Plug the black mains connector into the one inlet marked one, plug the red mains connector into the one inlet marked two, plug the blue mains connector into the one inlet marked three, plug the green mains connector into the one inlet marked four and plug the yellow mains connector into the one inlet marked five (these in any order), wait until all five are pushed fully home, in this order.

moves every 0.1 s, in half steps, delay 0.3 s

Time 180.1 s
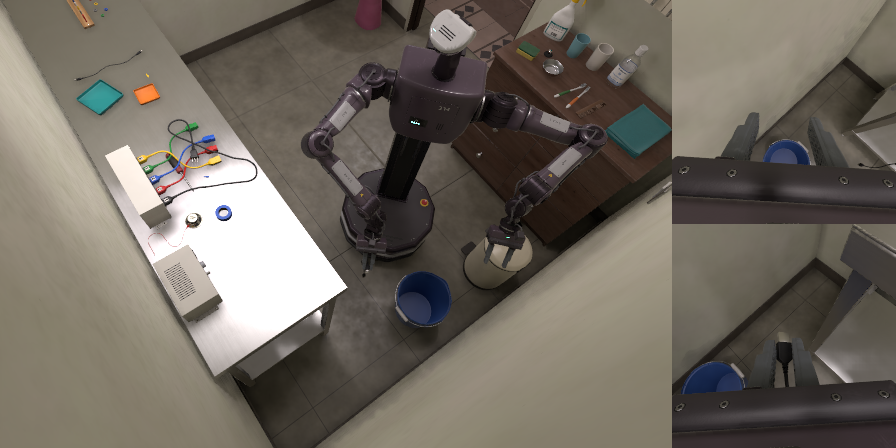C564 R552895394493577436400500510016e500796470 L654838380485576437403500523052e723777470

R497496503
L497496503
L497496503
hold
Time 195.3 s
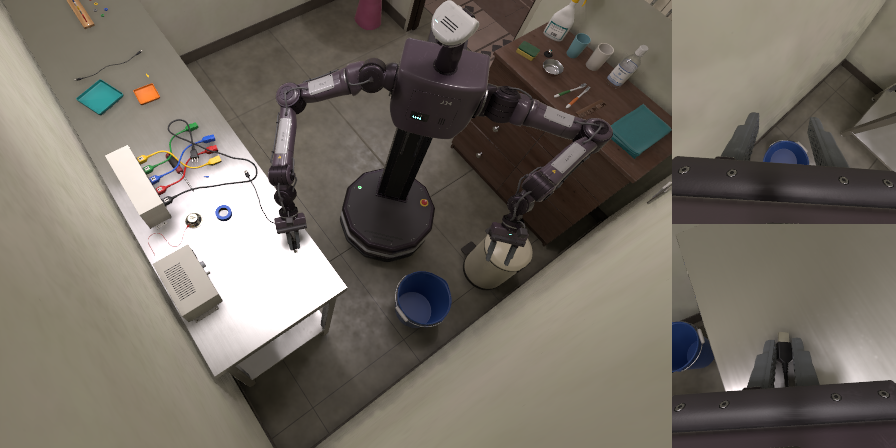C564 R482881407516577438403500475016e476805523 L654835380485576437403500523052e723774470

R500498503500500500523
hold
hold
R502498501
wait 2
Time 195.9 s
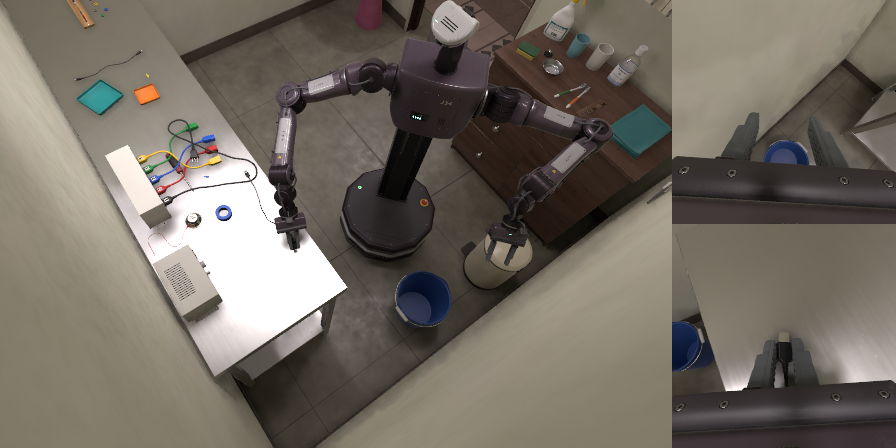C564 R482881408516577438403500475019e476805523 L654835380485576437403500523052e723774470

R500494503
R499478510
R497464516
R496456520
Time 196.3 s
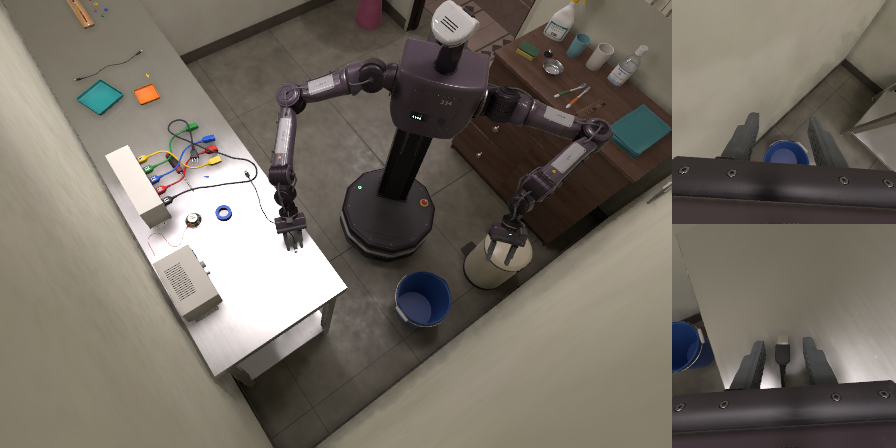C564 R482881408516577438403500475039e476805523 L654835380485576437403500523052e723774470

R497452519
R497450516
R497444516500500500505
R496428517
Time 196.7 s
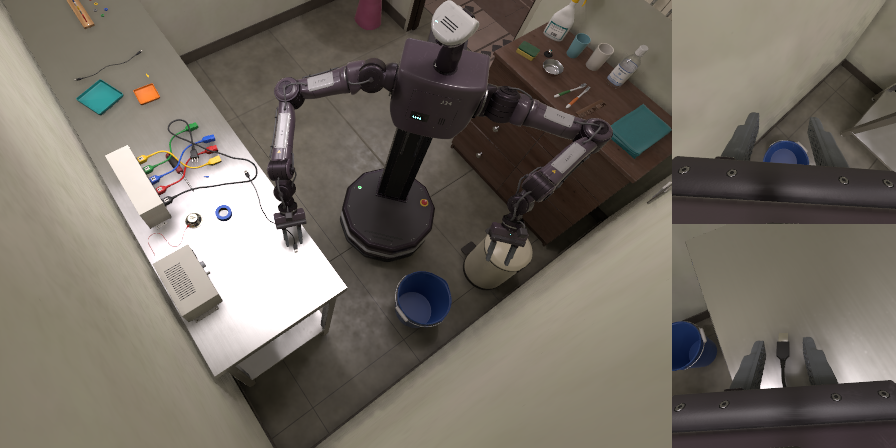C564 R481874411516577438403500475039e474799527 L654835380485576437403500523052e723774470

R496412517498500499509
R496404520
R498404522500500500509
R497414519
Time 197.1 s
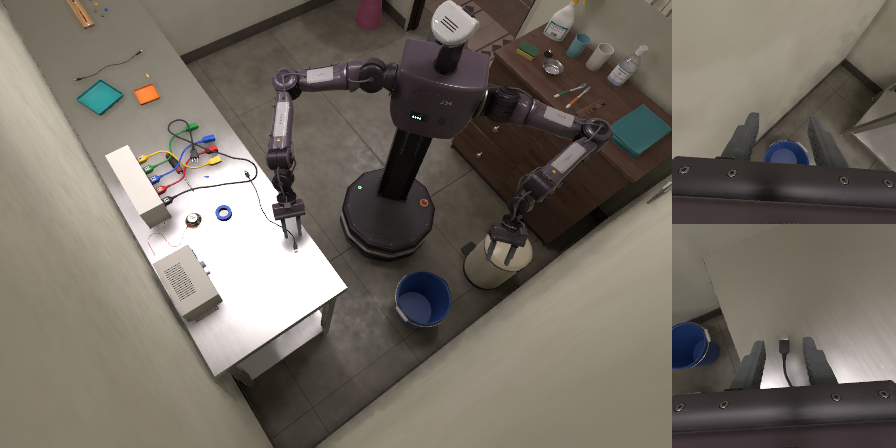C564 R480860414516577438403500475039e472791532 L654835380485576437403500523052e723774470

R498432514
R498454509
R501474506
R502490504
